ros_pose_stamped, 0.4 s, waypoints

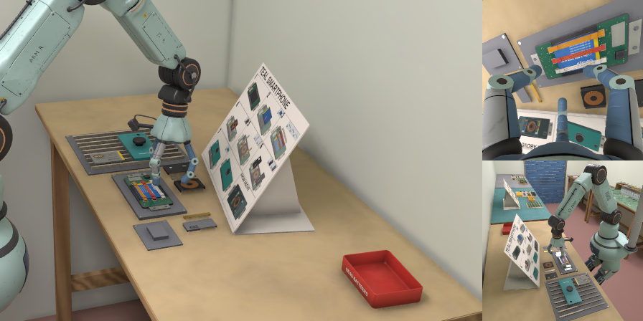R 402 90 63, -15 -13 -98, 73 66 -20, 73, tips 0 -45 147, 38 22 147, -38 22 147. Base. Camera -189 -1517 907, 40 82 -42, 91 -41 7
pose: {position: {x: 0.4023, y: 0.0901, z: 0.0626}, orientation: {x: -0.403, y: -0.910, z: 0.091, w: 0.041}}
gripper: {position: 0.0731}
thumb: {thumb_x: 0.0000, thumb_y: -0.0451, thumb_z: 0.1471}
index: {index_x: 0.0384, index_y: 0.0222, index_z: 0.1468}
middle: {middle_x: -0.0384, middle_y: 0.0217, middle_z: 0.1467}
base: {forward: 0.0000, left: 0.0000, turn_left: 0.000}

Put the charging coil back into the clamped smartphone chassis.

pose: {position: {x: 0.4508, y: 0.1054, z: 0.0529}, orientation: {x: -0.189, y: -0.977, z: 0.099, w: 0.018}}
gripper: {position: 0.0743}
thumb: {thumb_x: 0.0000, thumb_y: -0.0454, thumb_z: 0.1472}
index: {index_x: 0.0393, index_y: 0.0227, index_z: 0.1469}
middle: {middle_x: -0.0393, middle_y: 0.0221, middle_z: 0.1468}
